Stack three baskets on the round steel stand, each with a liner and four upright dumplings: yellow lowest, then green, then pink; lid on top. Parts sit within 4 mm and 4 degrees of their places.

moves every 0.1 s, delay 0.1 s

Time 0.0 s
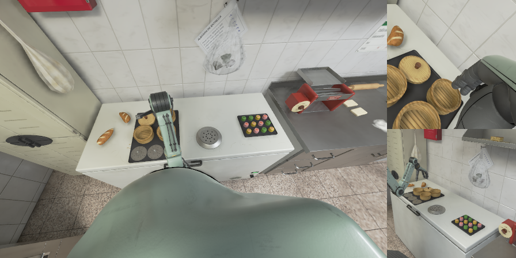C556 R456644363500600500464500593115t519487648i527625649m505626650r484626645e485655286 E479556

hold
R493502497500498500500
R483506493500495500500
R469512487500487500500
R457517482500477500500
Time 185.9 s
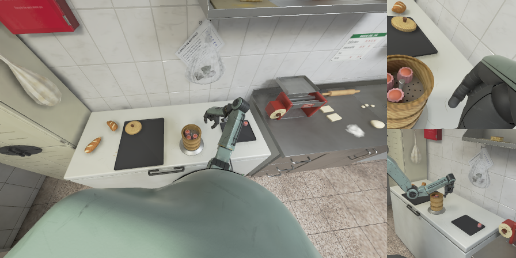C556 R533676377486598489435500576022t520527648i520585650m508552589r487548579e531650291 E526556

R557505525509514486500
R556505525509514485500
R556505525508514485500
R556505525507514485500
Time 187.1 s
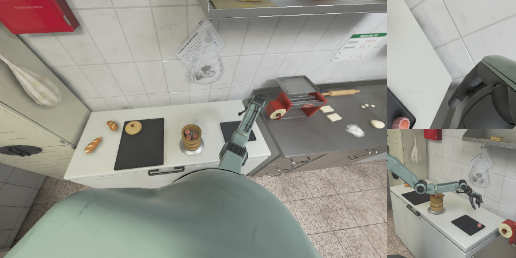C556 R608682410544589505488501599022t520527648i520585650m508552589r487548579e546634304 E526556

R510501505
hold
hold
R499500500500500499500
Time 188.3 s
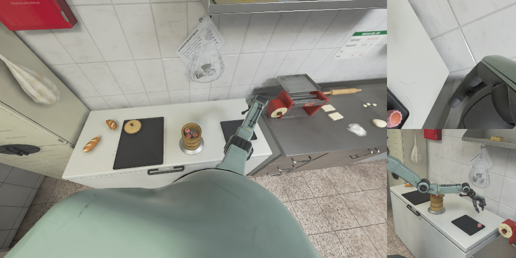C556 R614683413546588505488500599022t520527648i520585650m508552589r487548579e550628308 E526556

R500524500e500522500
R500520500e500522499
R500520500e500522499
R500522500e500522500
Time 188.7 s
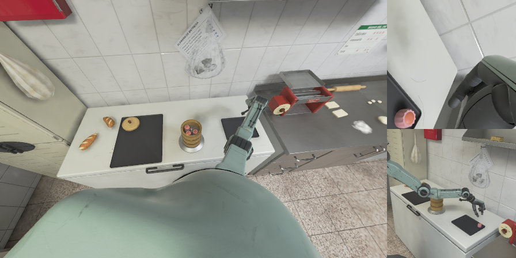C556 R614684413546588505488500599022t520527648i520585650m508552589r487548579e550629308 E526556

R500522500e500522499
R500521500e500522499
R500519500e500522499
R499514500e500521499
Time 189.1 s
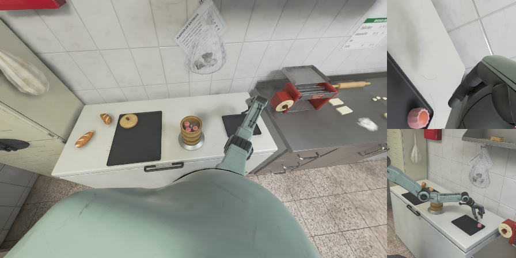C556 R614684413546588505488500599022t520527648i520585650m508552589r487548579e550629308 E526556

R500506500e500512499
R500501500
hold
hold
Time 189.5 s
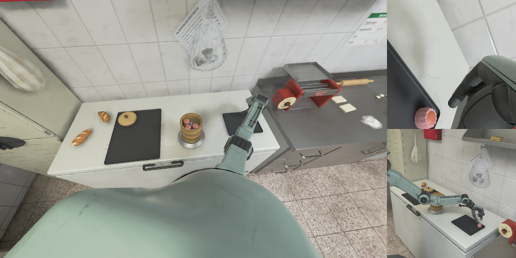C556 R614682413546588505488500599022t520527648i520585650m508552589r487548579e550628308 E526556

hold
R501507502t500498500i500502500
R503515504
R504520504
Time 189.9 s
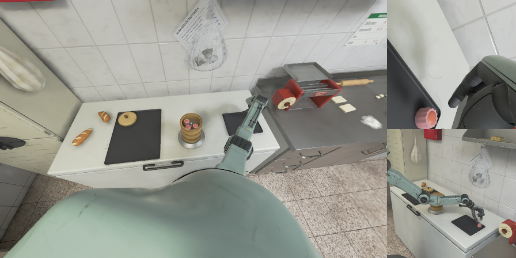C556 R614684414546588505488500599024t520526648i520586650m508552589r487548579e551626309 E526556

R503523503i499500500
R502520502
R501514501
R501507500
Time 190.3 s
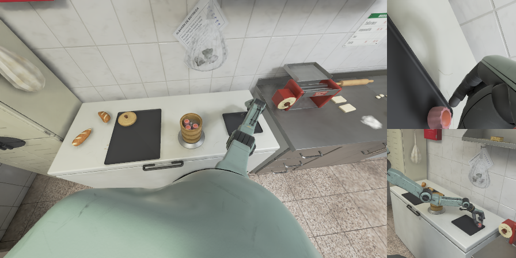C556 R616693415546588505489501599025t520525648i519587650m508552589r487548579e552623311 E526556

hold
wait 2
Rt500501500
Rt500504500i501496500
hold
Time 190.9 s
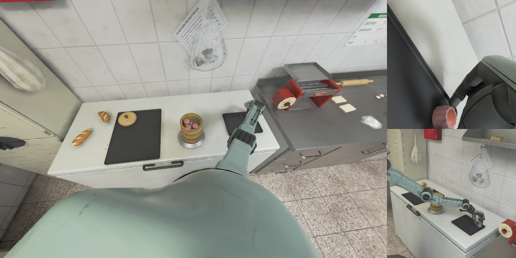C556 R616694415546588505488500599025t520525648i519587650m508552589r487548579e553622312 E526556

Rt500504500
Rt500503500i500497500
Ri500497500
Rt500503500i500497500
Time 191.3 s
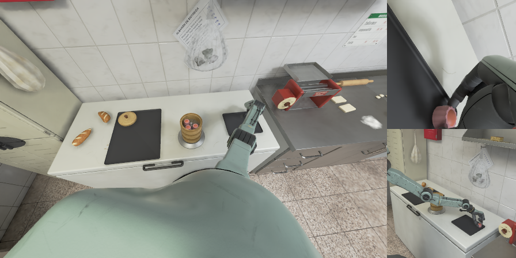C556 R616694415546588505488500599018t520530648i520583650m508552589r487548579e553622312 E526556

Ri500497500
Rt500503500i500496500
Rt500501500i500499500
R500499500t500503499i500497499m500500497r500501497
R500494500m500500496r500500496
R498488499t500504499i501495499
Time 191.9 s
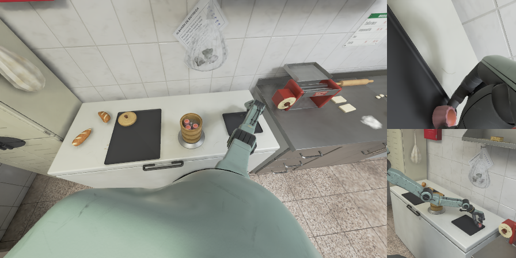C556 R616694415546588505488500599015t520532648i520580650m508552588r487549578e553622312 E526556

R492482497500499500500m500500496r500500497
R486479495500498500500i500496500r500501497
R481479493500497500500m500500497
R475482491500496500500
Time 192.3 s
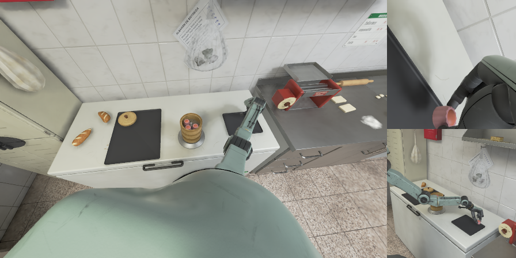C556 R612686414546588506486500599014t520533648i520579650m508552583r487549573e549628308 E526556

R470485489500494500500
R468486487500492500500
R462484485500491500500
R455482483499489501500
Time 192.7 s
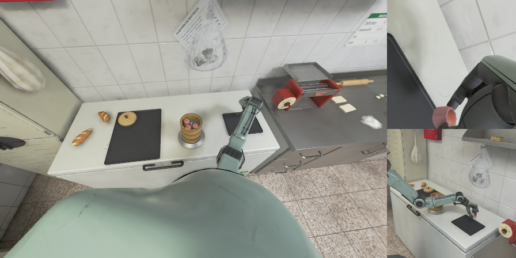C556 R598679408546588512476499597014t520533648i520579650m508552582r487549573e542639301 E526556

R450481481499488501500
R448480480499487500500
R447479480499486500500
R447478480499487501500
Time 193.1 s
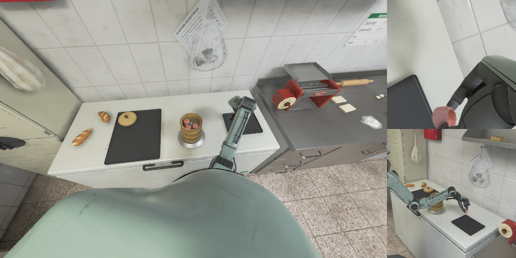C556 R576670400543588520458500591013t520533648i520579650m508552582r487549573e534648292 E526556

R447479480499487501500
R447480480499486501500
R447479480499486501500
R447479480499487501500
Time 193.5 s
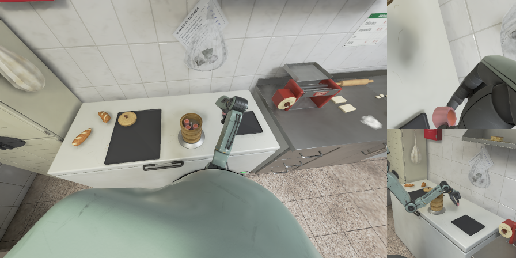C556 R552660391538588528441500581013t520533648i520579650m508552582r487549573e526653286 E526556

R447479480499487501500
R447479480499486501500
R447479480499486501500
R447479480499487501500
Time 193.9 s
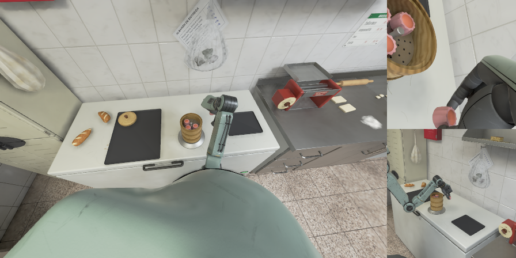C556 R529651383532588535426500567013t520533648i520579650m508552582r487549573e520656284 E526556

R448482481499489501500
R452489483499492501500
R463499488499495501500
R477510493
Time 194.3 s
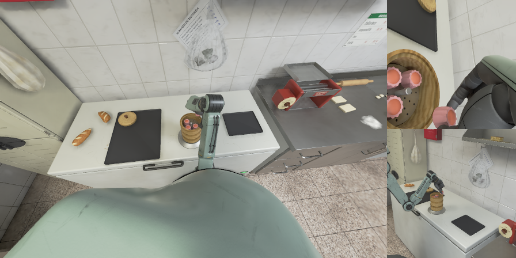C556 R507645375526588539417500556013t520533648i520579650m508552582r487549573e514656284 E526556

R490512497
hold
R500501500
hold
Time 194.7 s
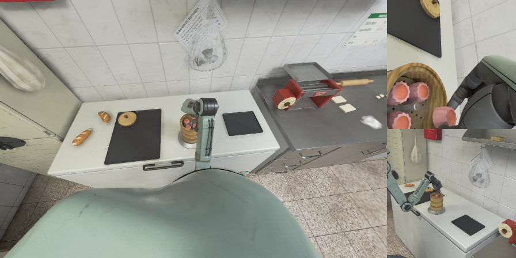C556 R503648373526589539416500555013t520533648i520579650m508552582r487549573e511658280 E526556

hold
R500505500
R500514500
R501521500
R501526500
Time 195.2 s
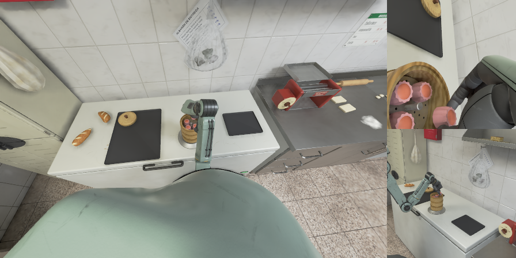C556 R503651373525589539416500555013t520533648i520579650m508552582r487549573e511659278 E526556

R500524500
R500518499
R500510499
R500504500
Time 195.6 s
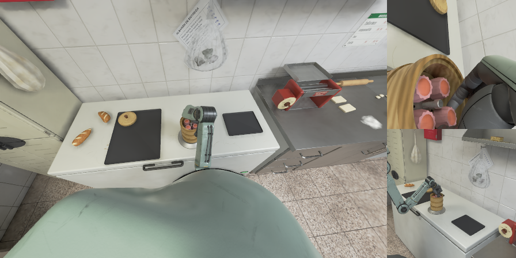C556 R503661373525589539416500555013t520533648i520579650m508552582r487549573e510661271 E526556

hold
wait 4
Rt500501500i500499500
Rt500499500i500501500
hold
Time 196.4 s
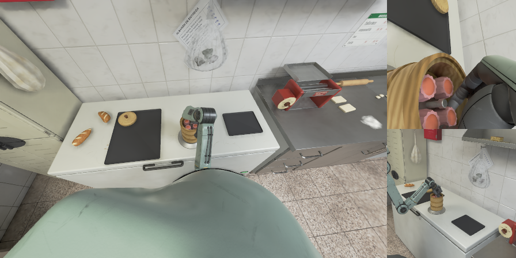C556 R503662373525589539416500555013t520533648i520579650m508552582r487549573e510662271 E526556

Rt500499500i500501500
Rt500499500i500502500
Rt500496500i499504500
Rt500496500
Ri499504500m500500502r500500501
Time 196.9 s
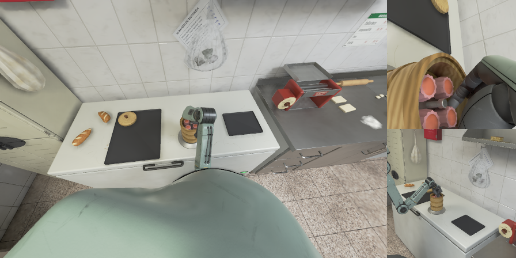C556 R503662373525589539416500555018t520530648i520582650m508552582r487549573e510662271 E526556

Rm500500503r500499504
R500499500r500499505
R500493500m500500503r500499505
R500484500r500500503
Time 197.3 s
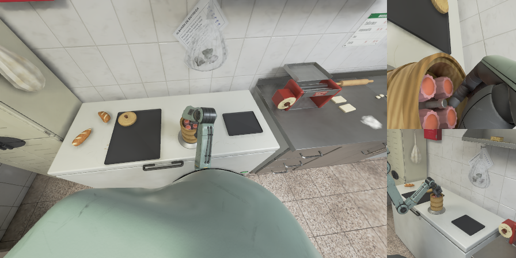C556 R503661373525589539416500555022t519528648i519586650m508552585r487548578e510661272 E526556

R499473500m500500503r500500502
R495466501m499500503
R482468505498503501500
R467477509495506503500m500501502
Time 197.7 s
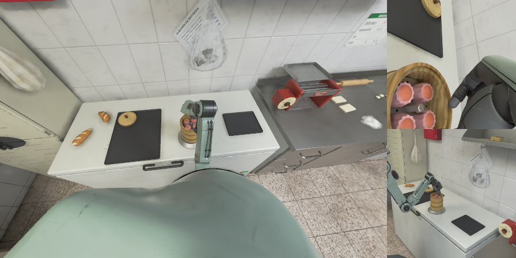C556 R499648374525589538417500556022t519528648i519586650m508552588r487548580e509658281 E526556

R453490513492510506500
R445502516490513509500
R443510516490515510500
R444514515490515511500
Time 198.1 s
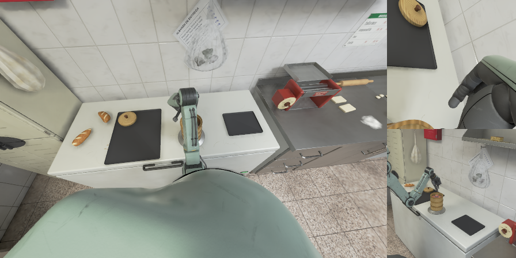C556 R480647379521595522427500569022t519528648i519586650m508553589r487548580e503653289 E526556

R445515515491515512500
R445516515492515513500
R445517515493515513500
R445517515494515513500
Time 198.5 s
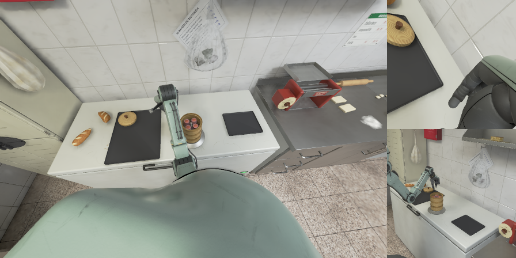C556 R454654385507600504445500584022t519528648i519586650m508553589r487548580e492649295 E526556

R446517515495515514500
R446517514496516515500
R446518514497516515500
R446517514497515515500
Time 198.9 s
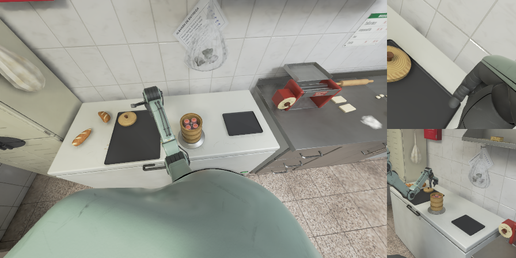C556 R426662392484599496470499595022t519528648i519586650m508553589r487548580e481645297 E526556

R446517513498515515500
R446518513499515515500
R446519513500515516500
R447518512501515515500
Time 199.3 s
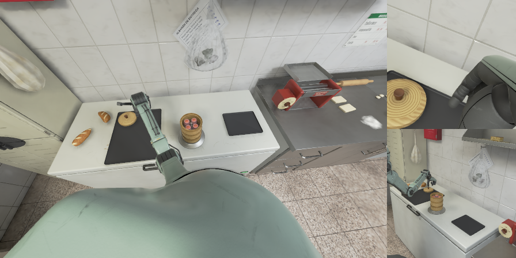C556 R404668397465594497489499599022t519528648i519586650m508553589r487548580e475642298 E526556

R451518511501512512500
R456518510502508508500
R468518508502504504500
R481517505501502502500
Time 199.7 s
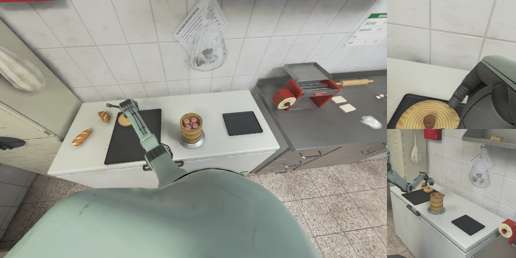C556 R381676403451587504505498600022t520528648i519586650m508553589r487548580e463633301 E526556

R493511502
hold
hold
hold
